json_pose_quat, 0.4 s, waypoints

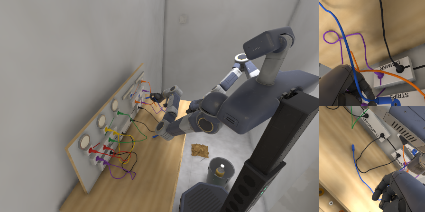R 363 5 145, 10 -9 -99, 64 76 0, 11, tips 17 28 106, 17 66 108, 6 43 74, -10 40 66, -22 40 59. L 680 161 176, 82 57 -1, -23 35 91, 0, tips 17 -37 107, 19 -52 109, 6 -45 63, -10 -43 56, -22 -42 51. Base. Camera -244 698 878, 67 -45 -59, -55 -84 2
{"right": {"position": [0.363, 0.005, 0.145], "rotation": [0.063, 0.342, 0.937, -0.023], "gripper": 0.011, "thumb": [0.017, 0.028, 0.106], "index": [0.017, 0.066, 0.108], "middle": [0.006, 0.043, 0.074], "ring": [-0.010, 0.040, 0.066], "little": [-0.022, 0.040, 0.059]}, "left": {"position": [0.680, 0.161, 0.176], "rotation": [0.451, 0.187, 0.685, 0.540], "gripper": 0.000, "thumb": [0.017, -0.037, 0.107], "index": [0.019, -0.052, 0.109], "middle": [0.006, -0.045, 0.063], "ring": [-0.010, -0.043, 0.056], "little": [-0.022, -0.042, 0.051]}, "base": [0.000, 0.000, 0.000]}

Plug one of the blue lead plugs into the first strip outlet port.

{"right": {"position": [0.363, 0.006, 0.145], "index": [0.017, 0.065, 0.108], "little": [-0.021, 0.040, 0.059]}, "left": {"position": [0.698, 0.173, 0.165], "rotation": [0.448, 0.189, 0.686, 0.542], "thumb": [0.018, -0.043, 0.104], "index": [0.020, -0.046, 0.105], "ring": [-0.011, -0.044, 0.056], "little": [-0.021, -0.041, 0.052]}}
